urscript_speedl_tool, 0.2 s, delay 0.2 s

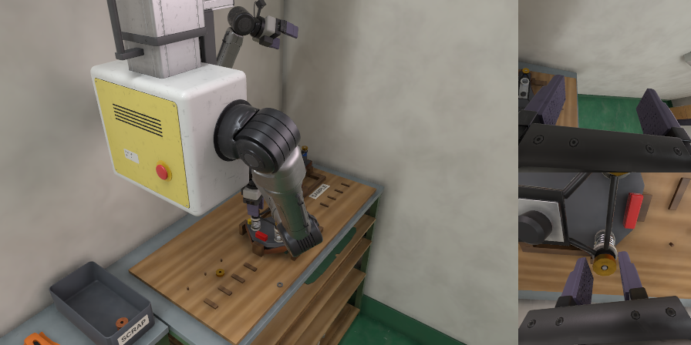R -22 815 1129, 0 100 0, -37 0 -93, 36. L 85 281 1381, 84 39 39, 54 -49 -68, 94. Base. Camera 972, -1 51 86, 100 1 0

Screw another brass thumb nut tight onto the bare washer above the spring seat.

speedl(in_tool([-0.002, 0.000, 0.002, -0.02, 0.00, -2.05]), a=5) # right
rq_move(158) # right
speedl(in_tool([0.000, 0.000, 0.000, 0.00, 0.00, 0.00]), a=5) # left
rq_move(0) # left
set_base([0.000, 0.000, 0.00])
